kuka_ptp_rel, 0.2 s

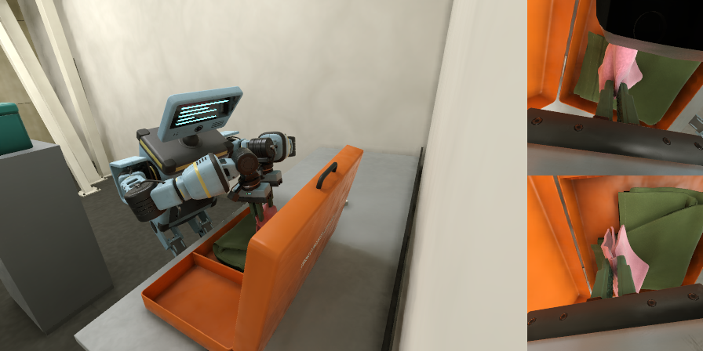R joints 128 19 -79 78 -85 97 131, 575 -60 217, 6 12 -99, -94 -34 -10, 8. L joints 127 16 -76 87 90 -100 1, 539 30 217, 13 -6 -99, -94 -33 -10, 7. Torso joints 361. Base. Camera 1115 -574 678, -64 66 -39, 73 68 -7

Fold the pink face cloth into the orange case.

R: PTP_REL {A1 0.07, A2 -0.10, A3 -0.01, A4 0.08, A5 0.00, A6 0.04, A7 0.18}
R: GRIP(5.1)
L: PTP_REL {A1 0.00, A2 0.22, A3 0.07, A4 0.32, A5 0.04, A6 0.00, A7 0.10}
L: GRIP(4.5)
SET_base({forward 12.8, left -33.0, turn_left -1.52})
